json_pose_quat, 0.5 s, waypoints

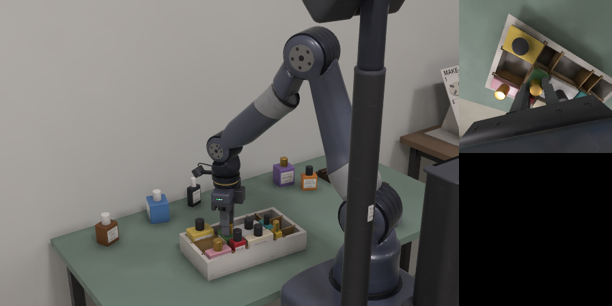R 397 153 88, -1 -1 -100, 66 -75 0, 30. Base. Camera -799 908 899, 77 -49 -39, -55 -84 -2
{"arm": {"position": [0.397, 0.153, 0.088], "rotation": [0.003, 0.937, 0.350, -0.005], "gripper": 0.030}, "base": [0.000, 0.000, 0.000]}

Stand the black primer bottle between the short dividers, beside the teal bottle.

{"arm": {"position": [0.413, 0.150, 0.120], "rotation": [0.003, 0.940, 0.340, 0.001]}}
